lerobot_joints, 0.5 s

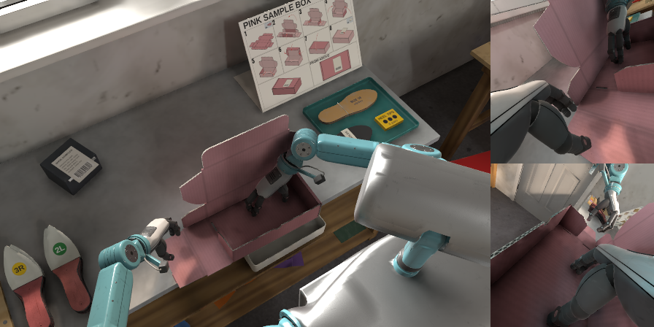R joints 56 23 -63 79 80 -62 -44, 482 -40 797, -6 3 -100, 10 99 2, 84, tips 16 -2 125, 21 97 127, 4 95 125. L joints 50 58 -60 90 97 -40 -22, 502 250 821, -10 -28 -96, -79 61 -9, 50, tips 15 -14 125, 21 -79 125, 4 -79 125. Torso joints 293. Base. Camera -29 344 1931, 49 -29 -82, -51 -86 0
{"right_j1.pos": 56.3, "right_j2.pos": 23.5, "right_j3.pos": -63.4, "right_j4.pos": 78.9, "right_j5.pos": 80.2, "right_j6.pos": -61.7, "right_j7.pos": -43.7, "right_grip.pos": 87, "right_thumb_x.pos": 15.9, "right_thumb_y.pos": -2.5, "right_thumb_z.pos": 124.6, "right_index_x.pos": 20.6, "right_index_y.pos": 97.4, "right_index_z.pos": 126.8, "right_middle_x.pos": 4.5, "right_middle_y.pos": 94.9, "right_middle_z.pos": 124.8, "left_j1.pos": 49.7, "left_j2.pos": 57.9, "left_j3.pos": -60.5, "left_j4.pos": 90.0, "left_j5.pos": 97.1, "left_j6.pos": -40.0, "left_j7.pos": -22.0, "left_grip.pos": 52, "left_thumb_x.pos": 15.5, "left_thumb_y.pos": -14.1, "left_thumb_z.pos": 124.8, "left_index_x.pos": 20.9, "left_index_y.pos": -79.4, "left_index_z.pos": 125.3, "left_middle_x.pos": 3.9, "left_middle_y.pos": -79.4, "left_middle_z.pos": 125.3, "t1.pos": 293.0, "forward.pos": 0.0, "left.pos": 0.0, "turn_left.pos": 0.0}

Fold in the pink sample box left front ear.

{"right_j1.pos": 55.7, "right_j2.pos": 23.2, "right_j3.pos": -63.4, "right_j4.pos": 77.6, "right_j5.pos": 80.6, "right_j6.pos": -61.2, "right_j7.pos": -45.0, "right_grip.pos": 69, "right_thumb_x.pos": 15.8, "right_thumb_y.pos": 10.5, "right_thumb_z.pos": 125.7, "right_index_x.pos": 21.1, "right_index_y.pos": 94.1, "right_index_z.pos": 127.1, "right_middle_x.pos": 4.6, "right_middle_y.pos": 91.9, "right_middle_z.pos": 124.9, "left_j1.pos": 53.3, "left_j2.pos": 44.2, "left_j3.pos": -58.0, "left_j4.pos": 74.3, "left_j5.pos": 102.3, "left_j6.pos": -46.0, "left_j7.pos": -37.7, "left_grip.pos": 53, "left_thumb_x.pos": 16.1, "left_thumb_y.pos": -13.3, "left_thumb_z.pos": 124.8, "left_index_x.pos": 20.8, "left_index_y.pos": -79.2, "left_index_z.pos": 125.6, "left_middle_x.pos": 3.8, "left_middle_y.pos": -79.5, "left_middle_z.pos": 125.3, "t1.pos": 292.5, "forward.pos": -0.1, "left.pos": 0.0, "turn_left.pos": 0.0}
